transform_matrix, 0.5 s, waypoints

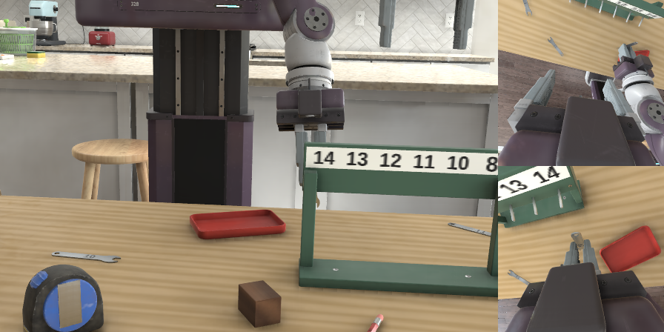R 433 206 897, 41 2 -91, -10 -99 -7, 13. L 390 358 1089, 0 0 -100, 0 -100 0, 94. Camera 1249 117 1102, -97 0 -23, -1 100 2
right matrix: 0.905 -0.102 0.412 0.433 -0.122 -0.992 0.024 0.206 0.406 -0.072 -0.911 0.897; gripper: 0.013
left matrix: 1.000 0.000 -0.002 0.390 0.000 -1.000 -0.002 0.358 -0.002 0.002 -1.000 1.089; gripper: 0.094

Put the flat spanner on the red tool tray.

right matrix: 0.912 -0.404 -0.070 0.407 -0.392 -0.909 0.140 0.153 -0.120 -0.100 -0.988 0.893; gripper: 0.000
left matrix: 1.000 0.000 -0.001 0.390 0.000 -1.000 -0.001 0.358 -0.001 0.001 -1.000 1.089
